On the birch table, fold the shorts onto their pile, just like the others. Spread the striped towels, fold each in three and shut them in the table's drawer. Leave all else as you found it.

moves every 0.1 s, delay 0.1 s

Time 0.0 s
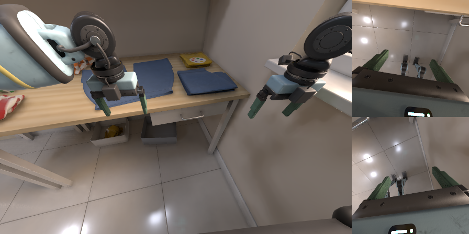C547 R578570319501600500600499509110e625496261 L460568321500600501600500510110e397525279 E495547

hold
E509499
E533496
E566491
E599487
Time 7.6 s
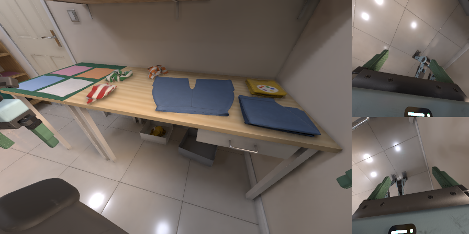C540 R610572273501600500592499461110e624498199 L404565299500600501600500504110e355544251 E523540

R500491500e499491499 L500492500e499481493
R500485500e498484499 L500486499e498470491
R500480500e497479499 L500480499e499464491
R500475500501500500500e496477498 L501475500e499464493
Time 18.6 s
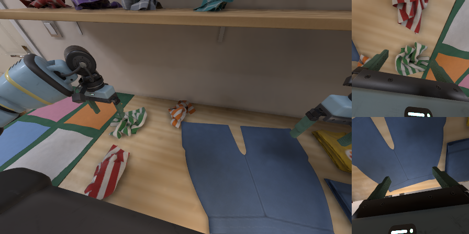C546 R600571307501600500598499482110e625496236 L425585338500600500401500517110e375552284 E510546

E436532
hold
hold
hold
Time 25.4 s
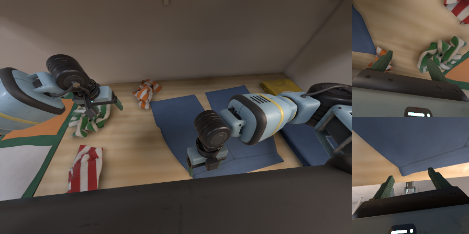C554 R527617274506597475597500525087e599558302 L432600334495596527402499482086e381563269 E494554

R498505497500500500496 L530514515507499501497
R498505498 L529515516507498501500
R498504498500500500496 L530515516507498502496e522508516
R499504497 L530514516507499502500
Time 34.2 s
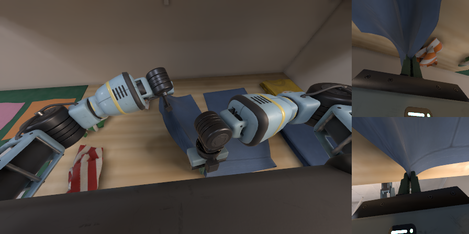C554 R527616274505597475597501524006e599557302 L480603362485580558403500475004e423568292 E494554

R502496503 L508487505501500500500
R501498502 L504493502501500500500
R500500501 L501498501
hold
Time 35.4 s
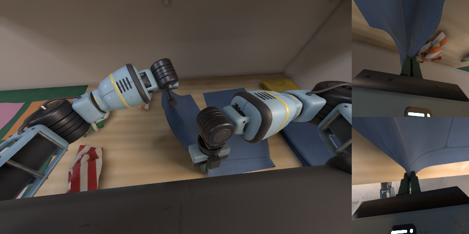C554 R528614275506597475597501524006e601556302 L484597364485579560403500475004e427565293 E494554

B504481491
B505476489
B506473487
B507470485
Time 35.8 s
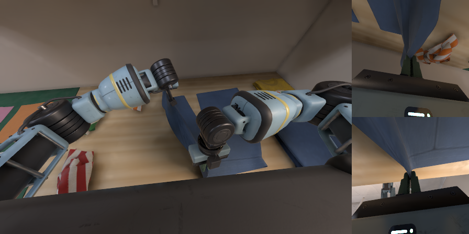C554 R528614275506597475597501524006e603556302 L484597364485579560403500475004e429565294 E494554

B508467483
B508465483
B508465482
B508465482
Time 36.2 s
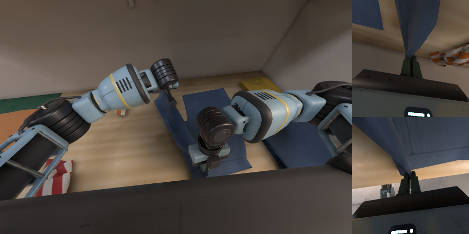C554 R528614275506597475597501524006e601556302 L484597364485579560403500475004e427565293 E494554

B507465483
B507466484
B507469484
B506472486
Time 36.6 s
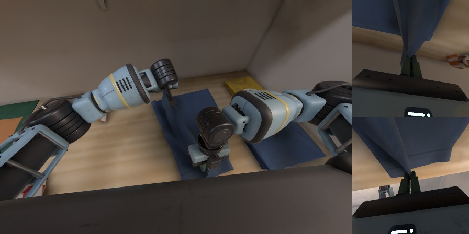C554 R528614275505597475597501524006e601556302 L484597364485579560403500475004e427565293 E494554

B505476488
B505480490
B504485492
B502490495
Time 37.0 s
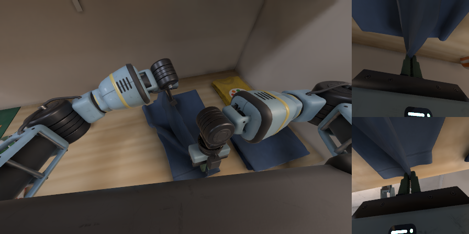C554 R528614275505597475597501524006e600556302 L484597364485579560403500475004e426565293 E494554

hold
R499499499500500499500
hold
hold
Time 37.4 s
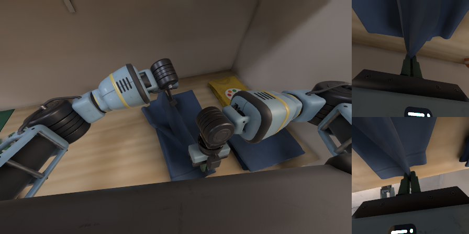C554 R528614275506597475597500525006e600556302 L484597364485579560403500475004e427565293 E494554

hold
hold
hold
hold
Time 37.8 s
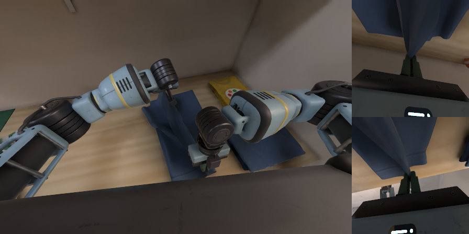C554 R528614275506597475597500525006e600556302 L484597364485579560403500475004e427565293 E494554

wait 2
L499500500
R498500500 L497500499 B500499499
R495500499 L494500499 B501496498
R493500498 L492500498 B501494498
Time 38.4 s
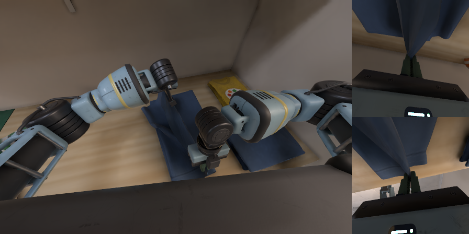C554 R527614275506597475597500525006e600556302 L483597364485579560403500475004e426565293 E494554

R491500499500499500500 L490500498500499500500 B501492497
R488500498 L486500497 B501490496
R486500497500499500500 L483500496500499500500 B502489495
R485500497 L481500496 B502487494
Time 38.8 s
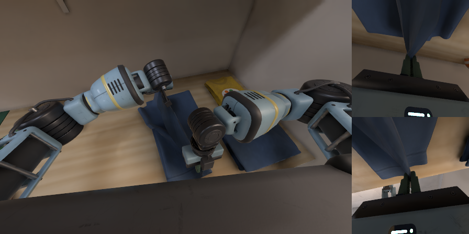C554 R523614275507597475597500526006e594556304 L477597363484579560403500474004e421565292 E494554

R484500498500499500500 L480500496500499500500 B502486494
R484500497 L479500495 B502485494
R483500496500499500500 L478500495500499500500 B502485493
R482500496 L478500495500498500500 B502485493
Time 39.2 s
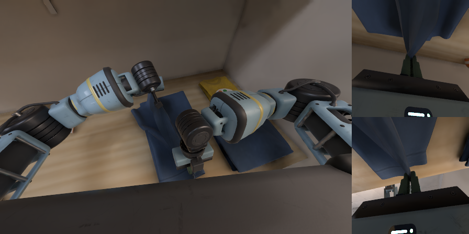C554 R514614273507597476596500528006e584558307 L467597360483579559404500472004e411566289 E494554

R482500496500499500500 L478500495 B502485494
R483500497500498501500 L479500495500499500500 B502486494
R485500497 L481500495500499500500 B502487494
R486500497500499500500 L483500495 B502488494
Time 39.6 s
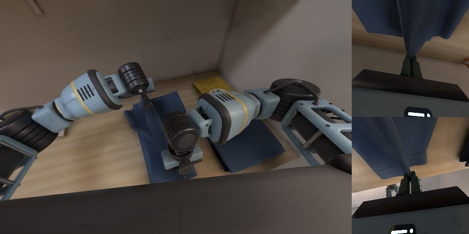C554 R507614272507597476595500530006e577559308 L459597358482579559404500471004e405566285 E494554

R488499497 L485500496500499501500 B502489495
R490499498 L487500497 B501491496
R492500498 L490500498500499500500 B501493497
R494500498 L493500498 B501495498
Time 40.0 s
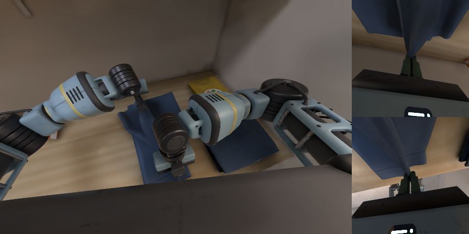C554 R502614271508597476595500530006e571559309 L453597356481579559405500469004e400566283 E494554

R496500499 L496500499
L498500500
hold
hold
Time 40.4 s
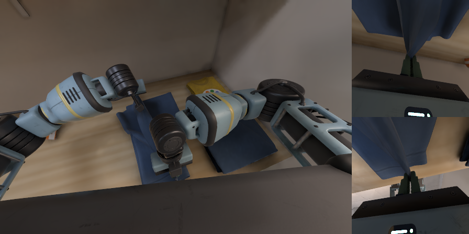C554 R501614270508597476595500531006e570559309 L451597356481579558405500469004e399566282 E494554

hold
hold
hold
R500500500500499500500 L506501504
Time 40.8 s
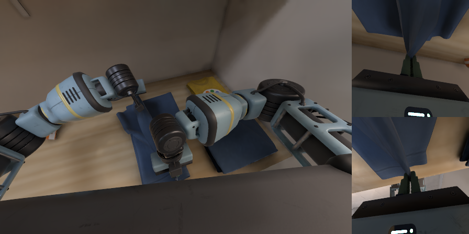C554 R501614270508597476595500530006e570559309 L451597356481579558405500469004e399566282 E494554

R501500501 L512502508500499500500
R502501501500498500500 L518503511500498500500
R503502501500497500500 L521504513
R502503501500497500500 L522506514501498500500
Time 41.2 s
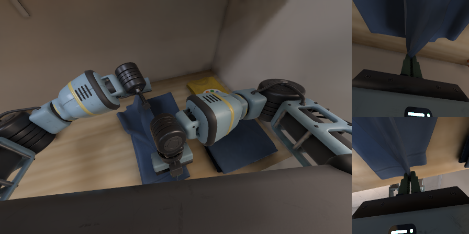C554 R502614271508597476594500534006e570559309 L458599361480579558406500467004e407567286 E494554

R502503501499498500500 L522508513501498500500
R502504501499498500500 L521509512501498500500
R502504501500497500500 L521510511500498500500
R502504501500497500500 L521511509500499500500
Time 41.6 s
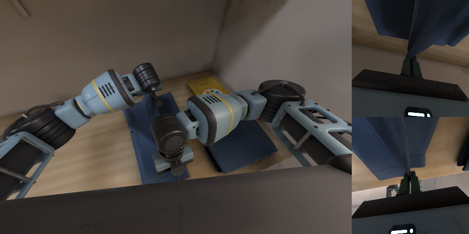C554 R502616271509597476593500537006e571560309 L466602366478579557407500464004e415568289 E494554

R502504501 L520511507501499500500e521497507
R502505501500499500500 L519513506e517493506
R502506501 L518514507e519497505
R501507501 L518517506e521502503
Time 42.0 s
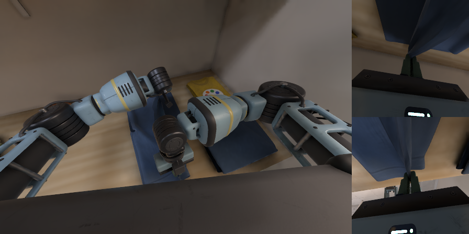C554 R503618272510597476592500539006e571561308 L475608369477579557407500462004e425567292 E494554

R501507500 L518520505e521501503
R501508500 L518520505e520499503
R501508501 L516520504
R501507501 L513518503
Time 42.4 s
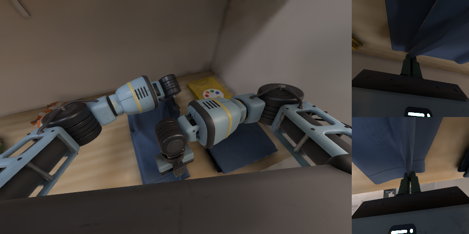C554 R504621272510597476592500539006e572562308 L483616371477579557407500462004e434567293 E494554

R501505500 L509514503e514501501
L505507502
R500501500 L501501501
hold
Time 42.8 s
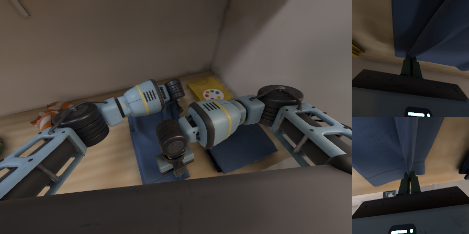C554 R504623273510597476592500539006e572563308 L487621372477579557407500463004e440568293 E494554

hold
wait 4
R502502500 L501503503
R503505500 L501506505
R504506500 L502507505
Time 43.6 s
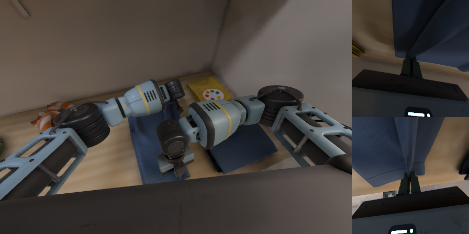C554 R505624273510597477592500539006e573564308 L487622373477579557407500463004e440568293 E494554

R503505500 L501506506
R502503500
L500501502
hold
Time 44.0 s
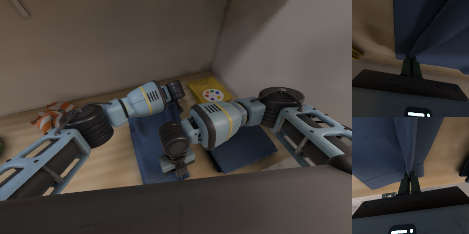C554 R506626273510597477592500539006e574565307 L487624375477579557407500463004e443569293 E494554

hold
R500500500499500500510 L500500501500500500510
R501500500499500500530 L501500501500500500532
R502499500 L502500501
R502499501500500500533 L502500501500500500531
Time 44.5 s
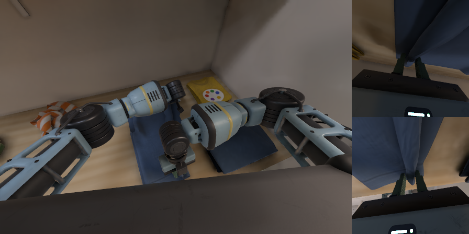C554 R506626273510596476592500539036e575565307 L488624375477579557407500463036e444568293 E494554

R502499501 L502499501
R502499501500500500524 L503498501500500500524
R502497501 L503497500
R502495501500500500513 L503496499500500500513
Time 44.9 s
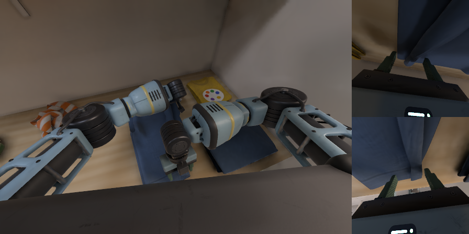C554 R507625273510596476592500539074e575565307 L489624375477579557407500463074e445568293 E494554

R502491501 L503491497
R503487501501500500511 L504487496500500500511
R503484500 L504484494
R502483500500500500503 L503483492500500500503
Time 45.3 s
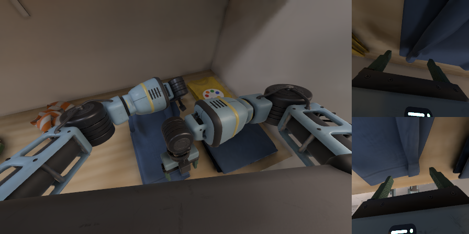C554 R508621274510597477592500539096e576562307 L490619374477579557407500463096e444567294 E494554

R502483501 L502483492
R502484501 L500484490
R501483502 L499483486
R501483502 L497483484
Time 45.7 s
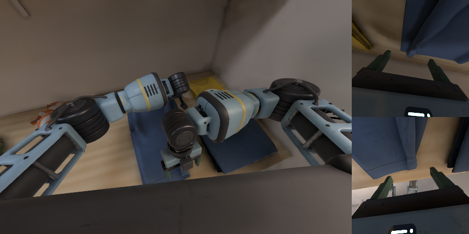C554 R509613274510597476592500539099e577558308 L491612369477579557407500463099e441564295 E494554

R501486502 L497486485
R501490501 L497490488
R501494501 L499495494
hold
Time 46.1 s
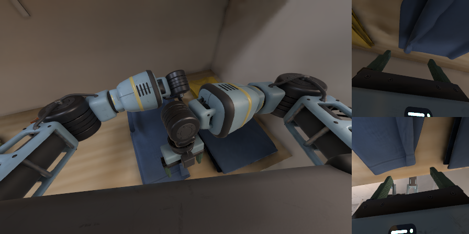C554 R509607275510597476592500539099e578555309 L490606363477579557407500463099e435562295 E494554

L500500500
hold
R499501500500500499491 L499500500500500500491
R497501501e496497501 L496501499
R494502504500501500484e495497501 L492502498499500500483
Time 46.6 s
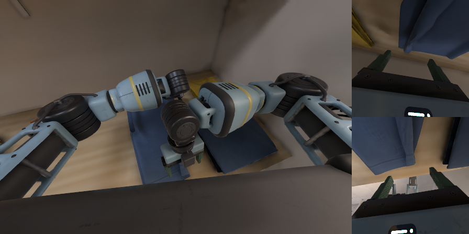C554 R509607275510597476592500539090e578555309 L490606363477579557407500463091e435562295 E494554

R492504506500503500500 L488504497499501499500
R490506507500504499481 L485506497499501499482
R490507507500503499500 L484506497499501499500
R491508507501503499481 L486507497499501498482
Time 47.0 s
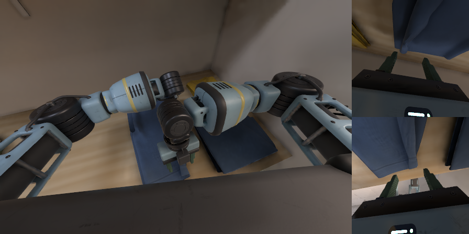C554 R505609278510596476594499535057e574555309 L484608362478580556407501464058e428564294 E494554

R492508506501504500500 L489508497
R492509505500504500482 L490509498499501499481
R494510505500504499500 L491510498499501499500
R494510504501503499487 L493510499499501498487
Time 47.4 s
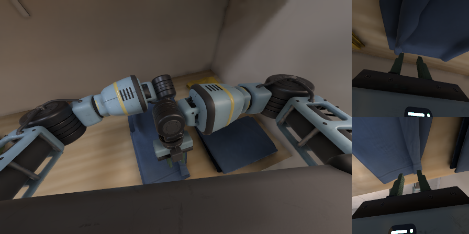C554 R502613280510597476595498530027e572557309 L479611361481581556406502465028e423565292 E494554

R495511503501502500500 L495511499
R496512503500502500496 L496511499499500499495
R496513503 L497513500
R496514503 L497514501
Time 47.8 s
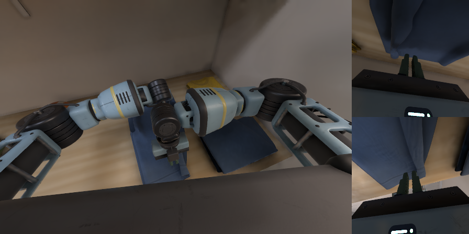C554 R500618282510597476596497526010e570560309 L477616361483582555406504465010e420568291 E494554

R497516502 L498516501
R498516501500500500496 L499517501500500500497
R498514501 L499515501
R499511501 L500511501
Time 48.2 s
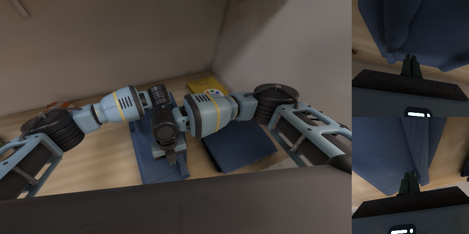C554 R499625283510596476596497526002e569563308 L476623361483582554406503465003e421571290 E494554

L500506500
R500501500
hold
R500500500
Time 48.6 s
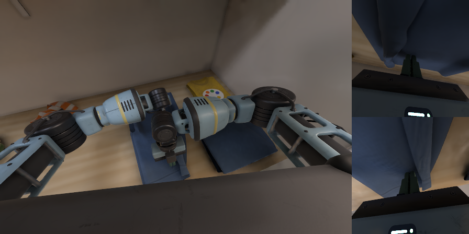C554 R498627283510597476596497526002e568565307 L476626361483582555406503465003e421572289 E494554

hold
R500501500 L500501500
R500502500 L500502500
R500502500 L500502500
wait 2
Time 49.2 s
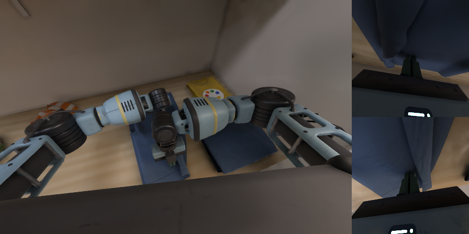C554 R498628283510597476596497526002e568565307 L476626361483582555406503465003e421573289 E494554

R500501500 L500501500
R500502500 L500502500
R500502500 L500502500
hold
hold
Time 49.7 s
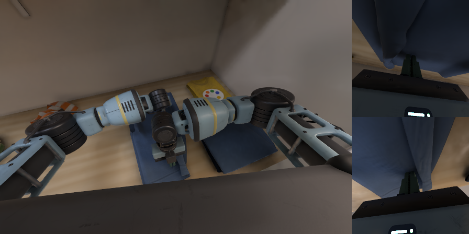C554 R498629283510597476596497526002e568565307 L476627361483582555406504465003e421573289 E494554

R500501500 L500502500
R500502500 L500503500
R500502500
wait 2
R500502500
R500503500
hold
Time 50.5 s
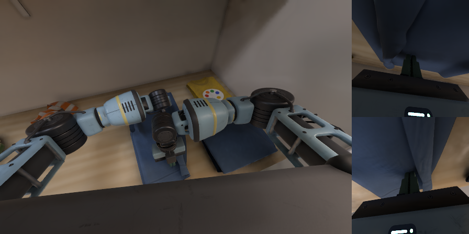C554 R498629283510597476596497526002e568566307 L476627361483582555406504465003e422573289 E494554

hold
R502503500500500500508 L502502501500500500508
R503502501500500500515 L504502501500500500516
R504502501 L505502501
R504502501500500500508 L503502502499500500509
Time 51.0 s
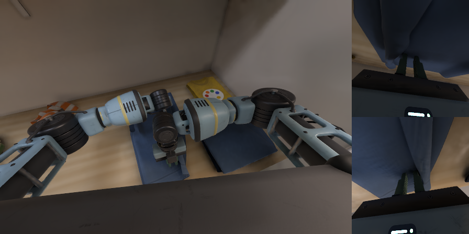C554 R499629283510597476596497526017e569565307 L477627362483582555406503466019e423573290 E494554

R505502502 L503502502
R505502502500501500507 L503502502500500500509
R505502502 L504502502
R504502501500500499508 L504502502500500500508
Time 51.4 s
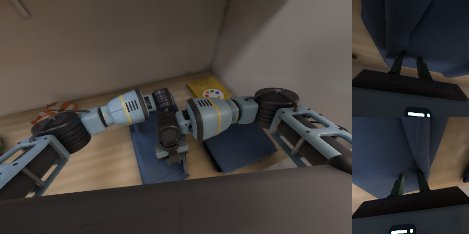C554 R501629284509597476597497526032e571565307 L479627362483582555406503466036e424573290 E494554

R505502501 L504502502
R505502501500500500507e504497501 L503502502499500500508
R505502502 L504502502e505497502
R505502502500500499508 L504502502500500500508
